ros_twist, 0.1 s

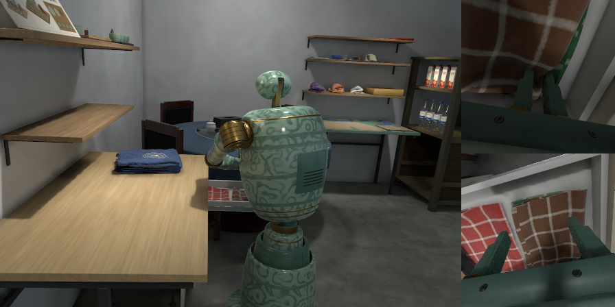R 525 -198 773, 3 4 -100, -57 -82 -5, 80. L 322 -135 639, -5 -9 -99, -56 -82 10, 14. Base. Camera -1005 1105 1397, 77 -59 -26, -60 -80 5

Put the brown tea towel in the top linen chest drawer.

right_twist: {linear: {x: 0.000, y: 0.000, z: 0.000}, angular: {x: 0.00, y: 0.00, z: 0.00}}
right_gripper: {position: 0.080}
left_twist: {linear: {x: 0.004, y: 0.009, z: 0.010}, angular: {x: 0.01, y: 0.02, z: -0.01}}
left_gripper: {position: 0.010}
cmd_vel: {linear: {x: 0.000, y: 0.000}, angular: {z: 0.00}}
